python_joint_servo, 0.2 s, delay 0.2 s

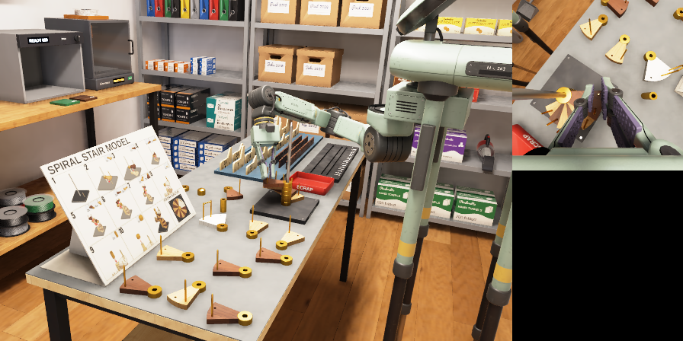R joints 52 84 -71 121 -59 94 -57, 547 132 126, -33 38 -86, 76 65 0, 12. Torso joints 608. Base. Camera -26 1309 604, 44 -83 -34, -88 -48 4
arm.servo_j([0.915, 1.462, -1.247, 2.117, -1.030, 1.635, -0.992])
arm.gripper.move(0.012)
torso.move(0.608)
base.move(0.000, 0.000, 0.000)

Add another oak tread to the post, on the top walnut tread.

arm.servo_j([0.914, 1.475, -1.228, 2.098, -1.011, 1.651, -0.998])
